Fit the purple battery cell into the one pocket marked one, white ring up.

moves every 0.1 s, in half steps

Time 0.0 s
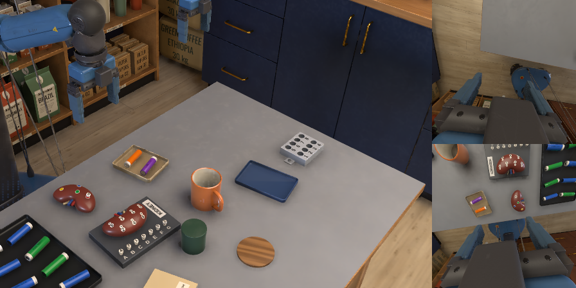C539 R442684499500600500438500422094e369647525 L494695619500600500438500421094e418659625

hold
B502501498
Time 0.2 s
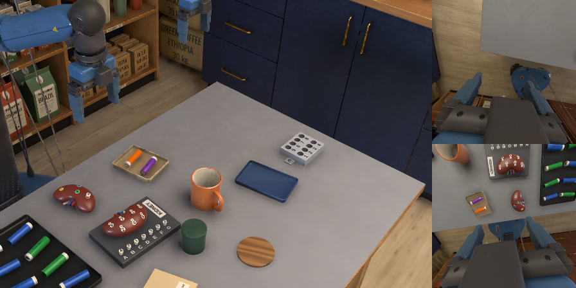C539 R442684499500600500438500422094e369647525 L494695619500600500438500421094e418659625

B506502495
B511504490
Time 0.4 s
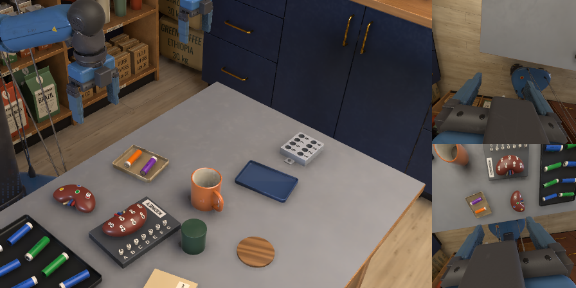C539 R442684498500600500437500422094e370647524 L495694618500600500438500422094e419659624

B517506484
B522508479
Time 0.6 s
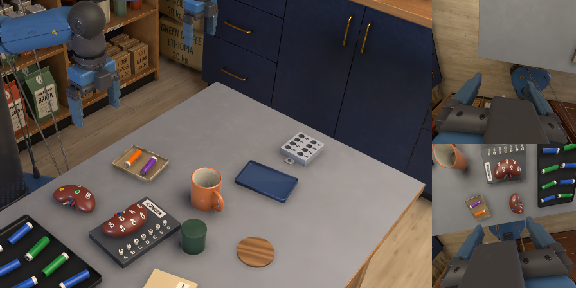C539 R443683494500600500435500424094e372647522 L500694611500600500435500424094e423659621

B526509476
B529510473
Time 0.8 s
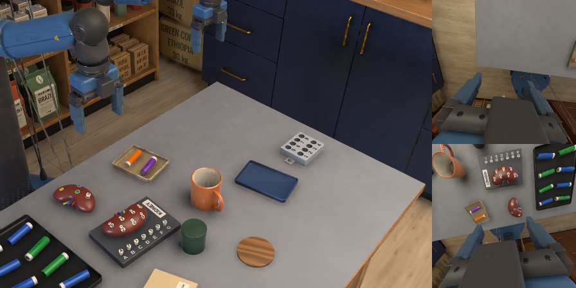C539 R445684489500600500433500426094e374647519 L505695605500600500433500426094e429659616

B531511470
B532511469
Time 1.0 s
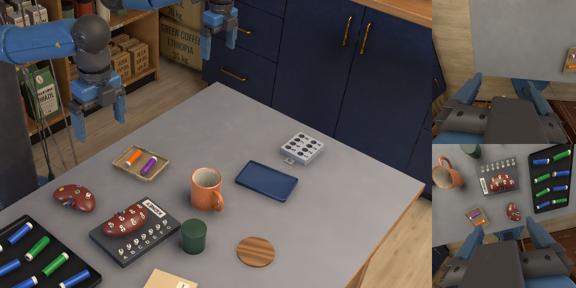C539 R447684480500600500429500430094e378647515 L514695592500600500429500430094e437659609

B532511469
B531511470
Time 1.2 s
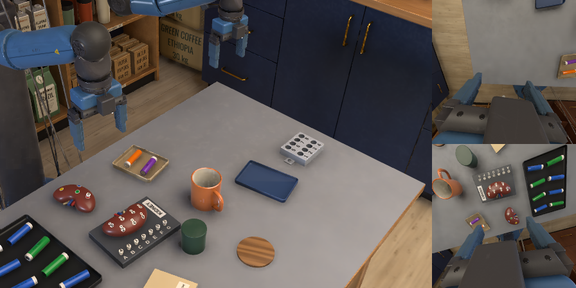C539 R448684472500600500426500433094e381647511 L521695582500600500426500433094e445659602

B529511472
B527509475
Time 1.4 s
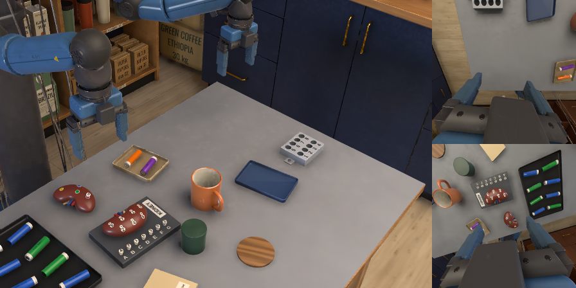C539 R450684465500600500423500436094e384647507 L526695572500600500423500436094e451659595

B523508479
B517506484
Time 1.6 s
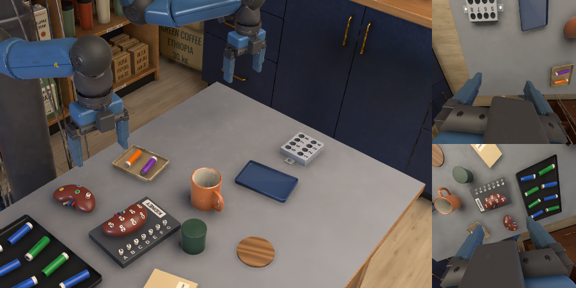C539 R451684460500600500421500439094e386647503 L530695564500600500421500439094e456659589

B512504488
B506502494
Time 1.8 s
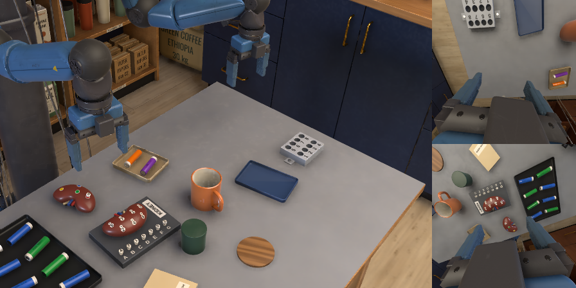C539 R451684458500600500420500440094e387647502 L532695560500600500420500440094e459659586

hold
hold
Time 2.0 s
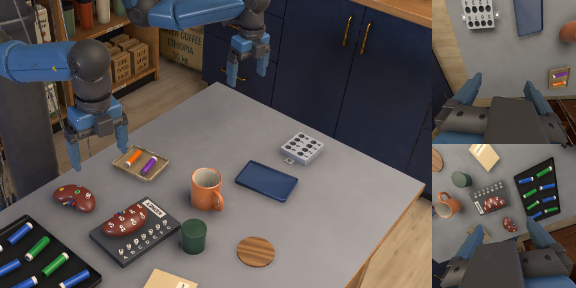C539 R450684458500600500420500440094e387647501 L532695560500600500420500440094e460659586

hold
L500500500
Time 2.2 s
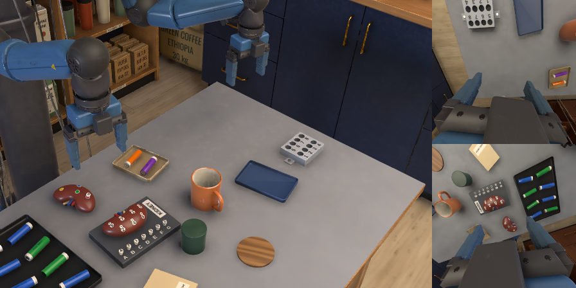C539 R450684458500600500420500440094e387647501 L531694561500600500420500440094e459659586

hold
hold
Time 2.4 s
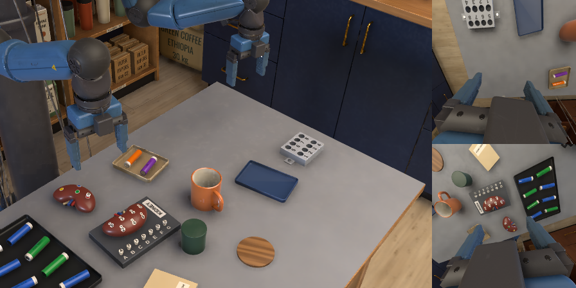C539 R450684458500600500420500440094e387647501 L532695561500600500420500440094e459659586

hold
hold
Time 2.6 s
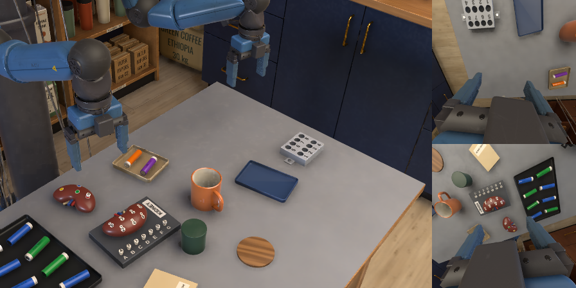C539 R451684458500600500420500440094e387647501 L532695560500600500420500440094e459659586

hold
R498502502 L498502502
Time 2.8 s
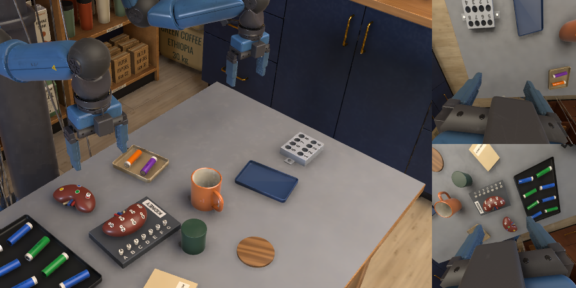C539 R450684458500600500420500440094e387647501 L532695561500600500420500440094e459659586

R500514500e500516500 L500514500e500516500
R500532500e500532500 L500530500e500532500
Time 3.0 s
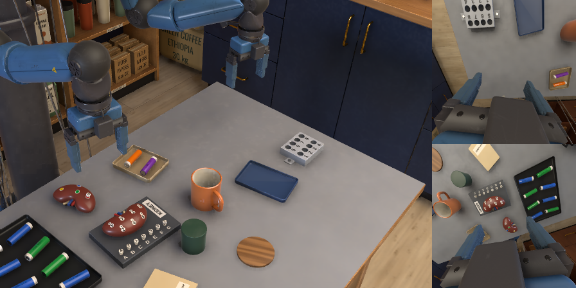C539 R450685458500600500420500440094e387649501 L531696561500600500420500440094e459660586

R500544498e500542500 L500544498e500542500
R502552500e498544500 L502552500e498542500
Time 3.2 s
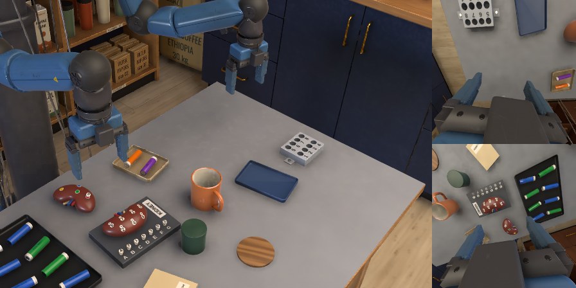C539 R450692458500600500420500440094e387653501 L532703560500600500420500440094e459665586

R500550500e498542500 L500550500e498542500
R500540500e500540500 L498540500e498540500
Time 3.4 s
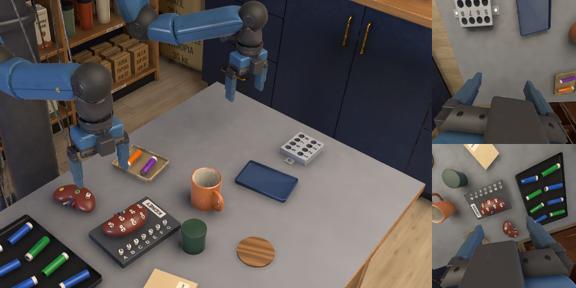C539 R450697458500600500420500440094e387658502 L532708560500600500420500440094e459670586

R498534500e500540500 L498536500e500540500
R498538500e500542500 L500538500e500540500
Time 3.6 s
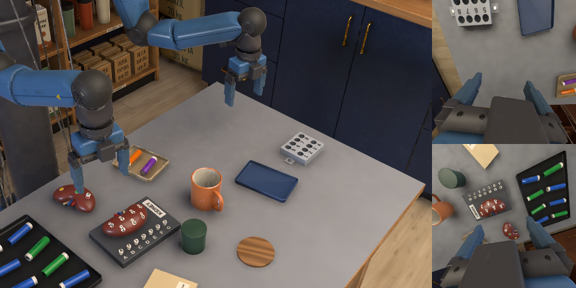C539 R450701458500600500420500440094e387662501 L532712561500600500420500440094e459674586

R500540500e500542500 L500540500e500540500
R500538500e500540500 L500538500e500540500
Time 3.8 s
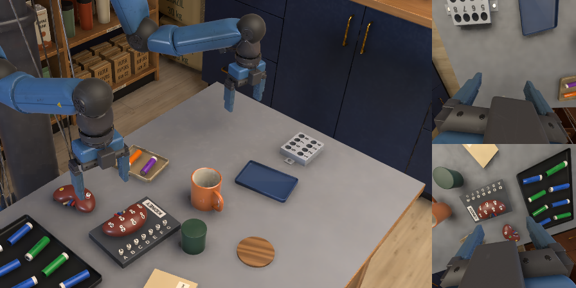C539 R450705458500600500420500440094e387667502 L532716561500600500420500440094e459679586

R500530500e502538500 L500530500e502540500
R500516500e503526497 L500514500e504528499
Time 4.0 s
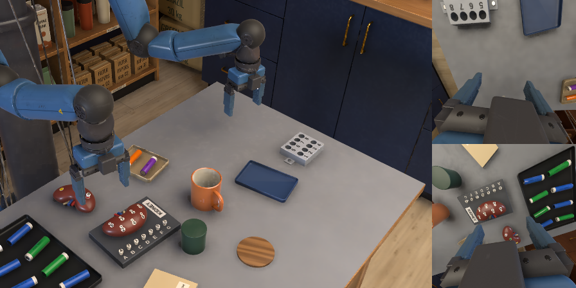C539 R450709458500600500420500440094e387671501 L532720560500600500420500440094e459683586

hold
hold
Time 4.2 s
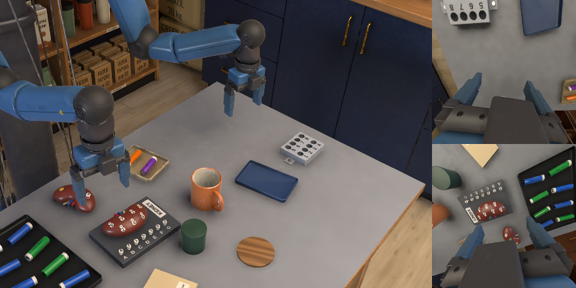C539 R451709458500600500420500440094e387673501 L532720560500600500420500440094e460684586

hold
hold
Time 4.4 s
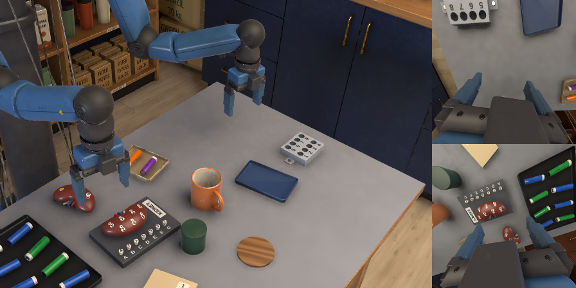C539 R450709458500600500420500440094e387672501 L532719560500600500420500440094e460684586

L479504488494510499491
L455504473487520499483
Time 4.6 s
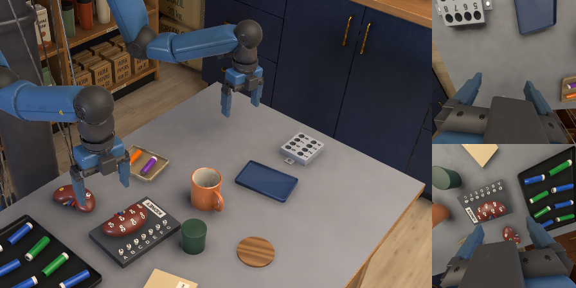C539 R451709458500600500420500440094e387672501 L529720559500600497417498444094e458685586

L439504465483528498500
L430504461481532498478
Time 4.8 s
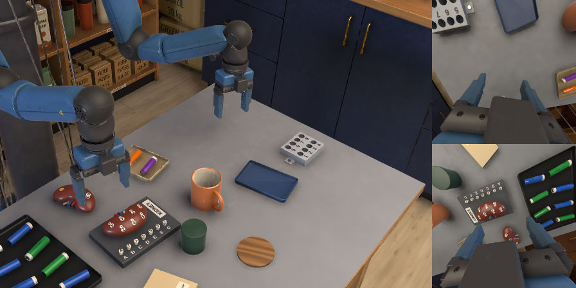C539 R451709458500600500420500440094e387672501 L522720554500600490411496454071e452687587

L427506459479532499500
L427506457479532499492
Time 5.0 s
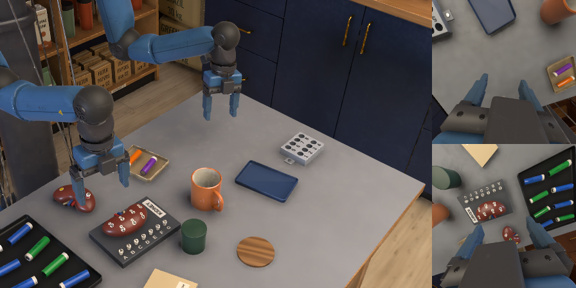C539 R450709458500600500420500440094e387672501 L513721550500598483406494466062e446688589

L429508457479532499500
L429508459479532499491
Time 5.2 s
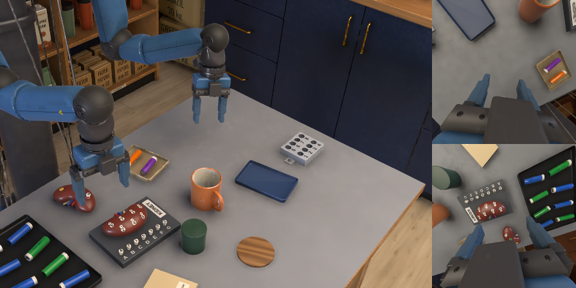C539 R450709458500600500420500440094e387672501 L506722545498597475403492478054e440690591

L429508459479532499500
L427508457479534499492
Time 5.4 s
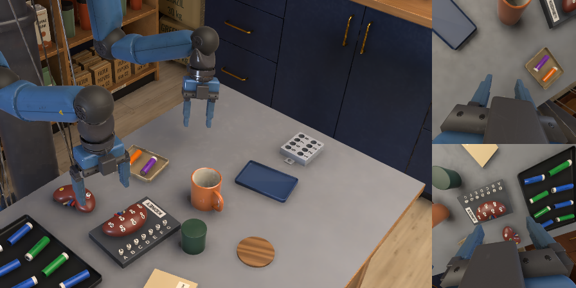C539 R450709458500600500420500440094e387672501 L498723540495595468401492491045e434690594

L425508459479534499500
L427510459479532499492
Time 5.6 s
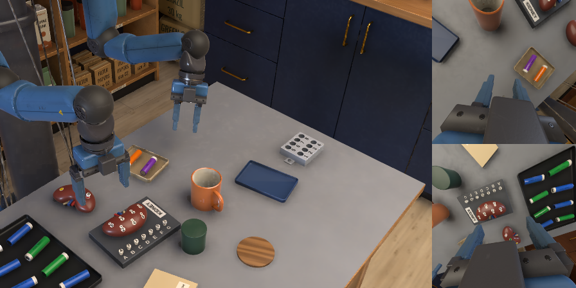C539 R450709458500600500420500440094e387672501 L489724536491592462400493505037e429690596

L427512459479532497500
L428516461479532499500
